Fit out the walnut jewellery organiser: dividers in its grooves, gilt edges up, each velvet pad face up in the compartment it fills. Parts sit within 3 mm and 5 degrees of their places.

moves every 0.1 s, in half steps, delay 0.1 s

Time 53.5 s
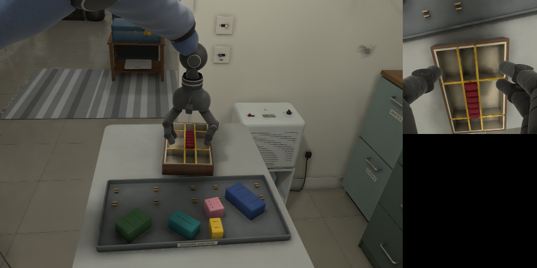C532 R495639464500600501401500516087t500444677i515554678m485554678e457508369

R495496382498526501500e502498392
R495498382498524501500e499502393
R497498381498524501500e496506392
R497498381498526501500e492506391
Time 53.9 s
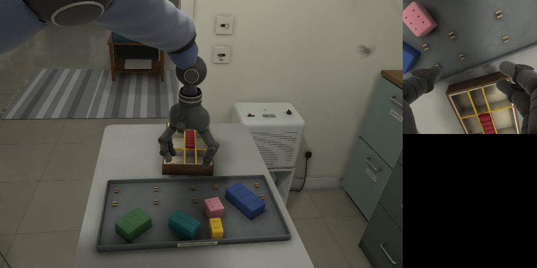C532 R494639439500600501406500535087t500444677i515554678m485554678e457507344

R496498379498526501500e486506393
R496500384498524501500e484516394
R496514398498520501500e494546399
R496528417498516501500e500556418
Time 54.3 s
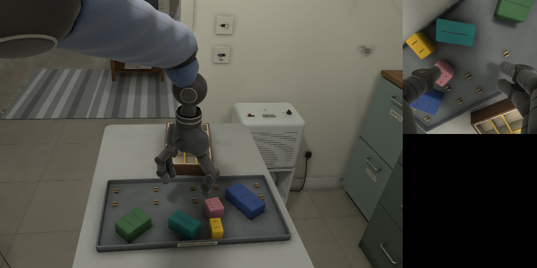C532 R494639412501600501414500552087t500444677i515554678m485554678e454509319

R497534446e503540453
R498526475498502501500
R498512494
hold
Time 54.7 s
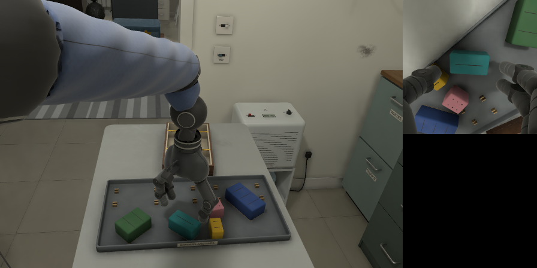C532 R494646400500600500418500558087t500444677i515554678m485554678e454517307

R496498501
hold
hold
R498506501
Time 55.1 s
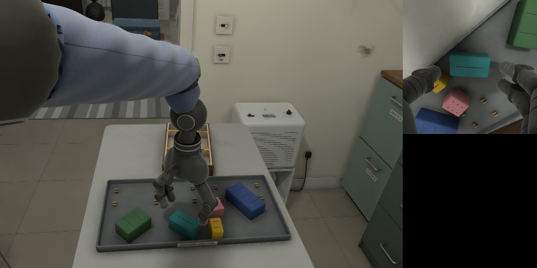C532 R494646399500600500418500558087t500444677i515554678m485554678e454517307

R498516501
R498526501
R498530501
R496528501
